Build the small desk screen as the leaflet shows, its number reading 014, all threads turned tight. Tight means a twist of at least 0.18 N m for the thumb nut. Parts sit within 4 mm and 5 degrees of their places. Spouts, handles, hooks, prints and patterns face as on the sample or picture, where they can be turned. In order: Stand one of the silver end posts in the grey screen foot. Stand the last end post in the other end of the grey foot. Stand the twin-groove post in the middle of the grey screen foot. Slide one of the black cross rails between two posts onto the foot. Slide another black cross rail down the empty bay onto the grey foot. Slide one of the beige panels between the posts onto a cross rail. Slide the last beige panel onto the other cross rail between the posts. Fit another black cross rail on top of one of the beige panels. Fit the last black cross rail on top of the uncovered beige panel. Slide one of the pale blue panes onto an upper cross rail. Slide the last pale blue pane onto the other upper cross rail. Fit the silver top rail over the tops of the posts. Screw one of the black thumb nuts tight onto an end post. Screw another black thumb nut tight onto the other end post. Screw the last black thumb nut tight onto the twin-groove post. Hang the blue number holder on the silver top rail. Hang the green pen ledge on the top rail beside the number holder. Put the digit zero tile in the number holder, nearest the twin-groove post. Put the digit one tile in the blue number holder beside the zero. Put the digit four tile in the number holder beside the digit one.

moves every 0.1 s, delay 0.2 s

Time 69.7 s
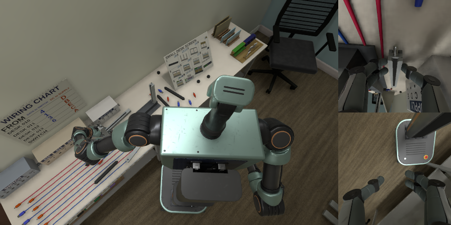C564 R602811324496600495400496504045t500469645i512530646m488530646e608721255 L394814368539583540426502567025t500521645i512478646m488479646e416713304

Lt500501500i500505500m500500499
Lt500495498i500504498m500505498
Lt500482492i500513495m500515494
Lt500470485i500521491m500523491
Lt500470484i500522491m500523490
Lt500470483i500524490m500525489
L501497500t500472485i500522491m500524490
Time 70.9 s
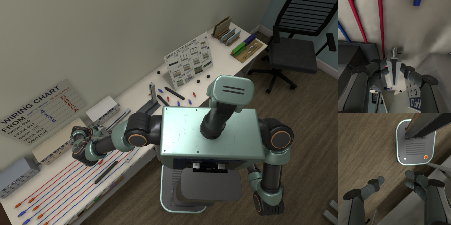C564 R602811325496600495400496504045t500469645i512530646m488530646e608721255 L394812368539583540426502567018t500517644i512482646m488482646e414710302

L516480513507513504500t500473485i500521491m500523489
L519487516508516505500t500470483i500524490m500526488
L519491517509516505500i500525489m500522490
L519491518510517506500t500473485
L519491517511517506500i500526488
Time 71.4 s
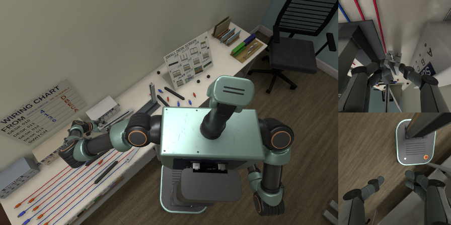C564 R602811324496600495400496504045t500469645i512530646m488530646e608721255 L399800373541582541438491578016t500515644i512481646m488484646e407698300

L520491517511517506500
L520490516510516505500
L520489516510516505500
L519487514510517506500
L519486513510517506500t500475487i500528487m500523489
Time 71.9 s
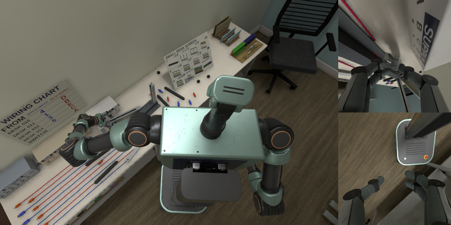C564 R602811325496600495400496504045t500469645i512530646m488530646e608721255 L409795382545579543466470589015t500514643i512480646m488484646e407698301

L519484512510516506500t500480491i500532486m500510496
L519483511511515506500t500486494i500528488m500504498
L519483510511515506500t500487495i500527489m500503499
L519483511511516506500m500501500
L519482511511516506500t500485493i500528488
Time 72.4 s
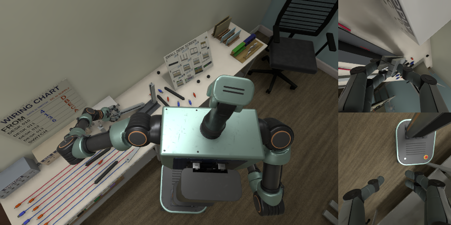C564 R602811325496600495400496504045t500469645i512530646m488530646e608721255 L419788389548576544497451587007t500512642i512478647m488496642e405695302

L518482511511515506500
L518483511511515506500t500483493m500501500
L519483511511515506500
L519483511512515506500t500481491i500527489m500502499
L519483511512515506500t500477488i500529487m500504498
